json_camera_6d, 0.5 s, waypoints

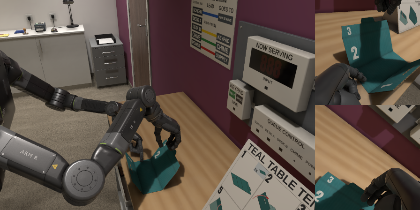R 27 139 920, -10 89 45, 96 -4 28, 12, tips 15 33 125, 21 60 125, 4 61 125, -12 61 122, -28 62 109. L -116 214 1057, -16 94 -30, -99 -14 8, 69, tips 15 12 123, 15 -99 125, 6 -43 74, -10 -40 67, -21 -39 60. Base. Camera 695, -3 -89 -46
{"right": {"position": [0.027, 0.139, 0.920], "rotation": [-0.269, -0.457, 0.848, 0.958, -0.038, 0.283], "gripper": 0.012, "thumb": [0.015, 0.033, 0.125], "index": [0.021, 0.060, 0.125], "middle": [0.004, 0.061, 0.125], "ring": [-0.012, 0.061, 0.122], "little": [-0.028, 0.062, 0.109]}, "left": {"position": [-0.116, 0.214, 1.057], "rotation": [-0.036, -0.305, -0.952, -0.986, -0.143, 0.083], "gripper": 0.069, "thumb": [0.015, 0.012, 0.123], "index": [0.015, -0.099, 0.125], "middle": [0.006, -0.043, 0.074], "ring": [-0.010, -0.040, 0.067], "little": [-0.021, -0.039, 0.060]}, "base": [0.000, 0.000, 0.000]}

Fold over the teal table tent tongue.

{"right": {"position": [0.064, 0.136, 0.953], "rotation": [-0.267, -0.442, 0.856, 0.956, -0.006, 0.295], "gripper": 0.002, "thumb": [0.015, 0.040, 0.123], "index": [0.021, 0.055, 0.124], "middle": [0.004, 0.057, 0.124], "ring": [-0.012, 0.058, 0.122], "little": [-0.028, 0.060, 0.109]}, "left": {"position": [-0.120, 0.220, 1.061], "rotation": [-0.015, -0.298, -0.954, -0.983, -0.172, 0.070], "gripper": 0.054, "thumb": [0.015, 0.012, 0.123], "index": [0.011, -0.091, 0.126], "middle": [0.006, -0.043, 0.074], "ring": [-0.010, -0.040, 0.066], "little": [-0.021, -0.039, 0.060]}, "base": [0.000, 0.000, 0.000]}
